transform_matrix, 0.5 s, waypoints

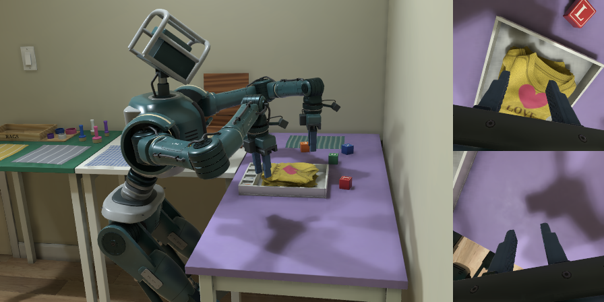R 364 -132 936, 9 9 -99, 71 -71 -1, 35. L 495 198 917, -1 1 -100, 16 -99 -1, 53. Base. Camera 582 -1645 1497, -20 93 -31, 98 20 -5
right matrix: 0.703 0.706 0.085 0.364 0.699 -0.708 0.094 -0.132 0.127 -0.006 -0.992 0.936; gripper: 0.035
left matrix: 0.988 0.157 -0.009 0.495 0.157 -0.988 0.011 0.198 -0.007 -0.012 -1.000 0.917; gripper: 0.053
base: 0.000 0.000 0.000

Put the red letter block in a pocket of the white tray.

right matrix: 0.702 0.707 0.086 0.365 0.701 -0.707 0.096 -0.132 0.129 -0.007 -0.992 0.936
left matrix: 0.973 -0.229 0.003 0.599 -0.229 -0.973 0.005 0.152 0.002 -0.006 -1.000 0.877; gripper: 0.061
